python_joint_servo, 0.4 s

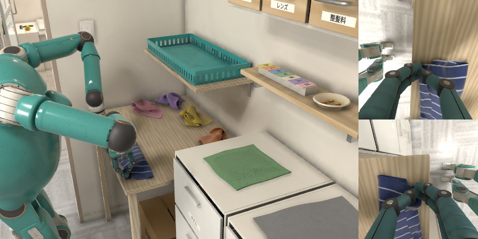R joints 71 51 -84 120 61 -76 -91, 354 -130 37, 11 -1 -99, -99 0 -11, 0, tips 0 -3 145, 12 1 146, -12 4 148. L joints 96 46 -115 124 -119 55 108, 341 126 36, 14 1 -99, 99 1 14, 0, tips 0 5 146, 12 -1 147, -12 -4 147. Torso joints 484. Base. Camera 87 -1371 868, 34 84 -43, 92 -39 -3
right.servo_j([1.239, 0.888, -1.474, 2.103, 1.058, -1.327, -1.586])
right.gripper.move(0.000)
right.move_thumb(0.000, -0.003, 0.145)
right.move_index(0.012, 0.001, 0.146)
right.move_middle(-0.012, 0.004, 0.148)
left.servo_j([1.677, 0.804, -2.004, 2.156, -2.076, 0.968, 1.885])
left.gripper.move(0.000)
left.move_thumb(0.000, 0.005, 0.146)
left.move_index(0.012, -0.001, 0.147)
left.move_middle(-0.012, -0.004, 0.147)
torso.move(0.484)
base.move(0.000, 0.000, 0.000)

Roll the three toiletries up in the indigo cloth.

right.servo_j([1.203, 0.928, -1.510, 2.251, 0.837, -1.369, -1.446])
right.move_thumb(0.000, 0.013, 0.136)
right.move_index(0.012, -0.011, 0.140)
right.move_middle(-0.012, -0.011, 0.140)
left.servo_j([1.661, 0.824, -2.028, 2.270, -2.294, 1.053, 2.060])
left.move_thumb(0.000, -0.013, 0.136)
left.move_index(0.012, 0.012, 0.140)
left.move_middle(-0.012, 0.011, 0.140)
